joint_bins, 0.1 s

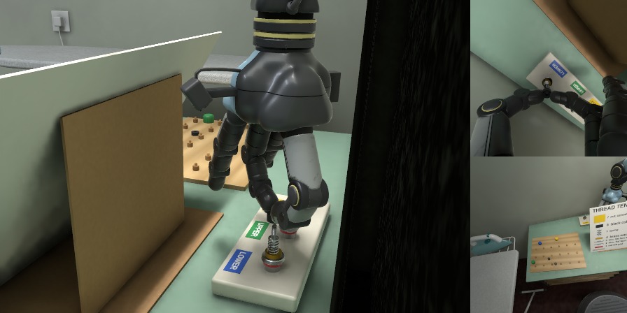R joints 32 53 34 91 -37 48 -107, 786 -118 852, 0 -1 -100, -57 82 -1, 9, tips 0 -20 158, 30 106 171, 0 12 161, -30 115 166. Torso joints 496. Camera 843 -566 1077, -21 92 -34, 97 23 2

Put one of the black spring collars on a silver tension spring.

128 129 128 128 128 128 128 0 128 128 128 128 128 128 128 128 128 128 128 128 128
